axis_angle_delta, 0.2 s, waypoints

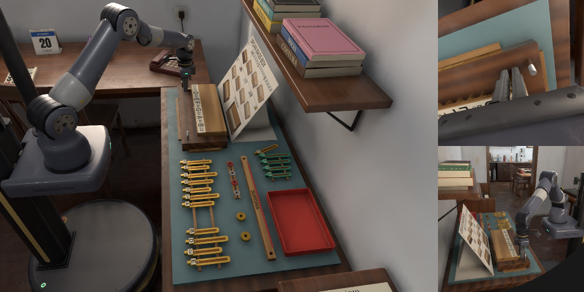R 479 425 68, -1 -1 -100, 0 100 -1, 7. Base. Camera 444 -788 830, 12 72 -68, 99 -13 4

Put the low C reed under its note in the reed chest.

position: 0.0 0.0 0.0; rotation: 0.10 -0.63 0.77 0.7; gripper: 1.7
base: 0.0 0.1 0.0
